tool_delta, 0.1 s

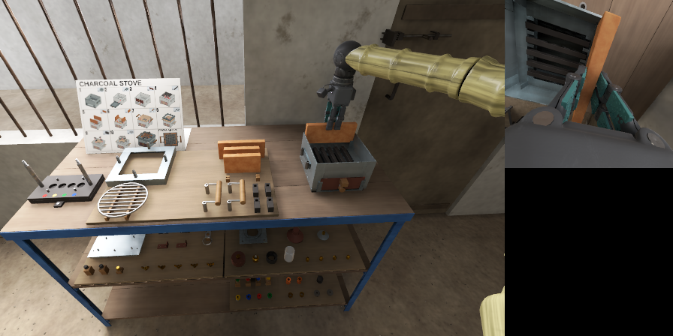R 293 441 794, 0 100 0, -5 0 100, 20. Base. Head -9 39. Camera 618, 0 64 77, 100 0 0

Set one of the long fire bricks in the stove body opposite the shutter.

R499499504500500500480 B500500500 E501500
